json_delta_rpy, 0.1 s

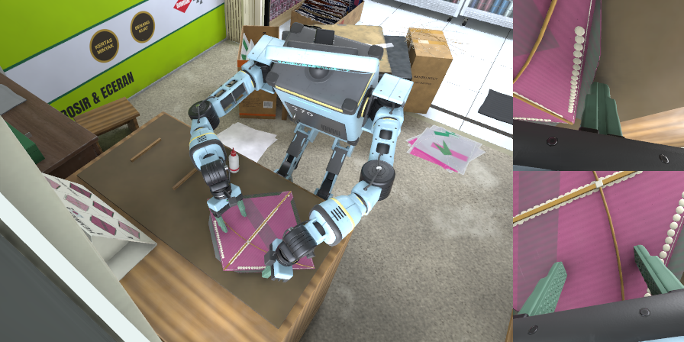R 637 -40 24, 8 38 -92, 98 -21 0, 80. L 745 155 29, 23 -34 -91, 83 55 1, 0. Base. Camera 1151 362 1034, -56 -34 -75, -53 85 1

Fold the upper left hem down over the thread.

{"left": {"position": {"x": -3.3, "y": -2.2, "z": 1.8}}}
